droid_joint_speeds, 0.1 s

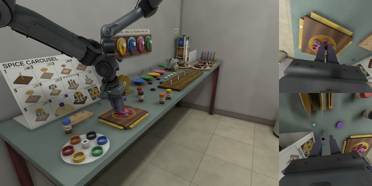R joints 65 28 -103 83 -61 -13 43, 437 -142 885, -6 7 -100, -99 -15 4, 28. L joints 56 26 -121 109 -33 -41 78, 225 39 844, 6 -25 -97, 97 24 0, 12. Torso joints 593. Base. Camera -257 527 1164, 55 -76 -35, -81 -58 -3

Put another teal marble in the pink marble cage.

[-0.09, -0.06, 0.09, -0.41, 0.03, -0.04, 0.33, 0.71, -0.01, -0.01, 0.01, -0.02, 0.00, -0.01, 0.01, 1.00, 0.000, 0.000, 0.000, 0.00]
